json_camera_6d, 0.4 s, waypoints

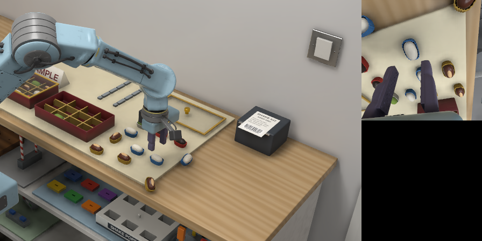R -74 65 1558, -8 84 54, -65 36 -67, 34. Camera 1850, 8 -84 -54
{"arm": {"position": [-0.074, 0.065, 1.558], "rotation": [0.756, 0.401, -0.517, -0.650, 0.364, -0.667], "gripper": 0.034}}

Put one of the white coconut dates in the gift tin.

{"arm": {"position": [-0.071, 0.072, 1.561], "rotation": [0.777, 0.390, -0.494, -0.624, 0.379, -0.683], "gripper": 0.034}}
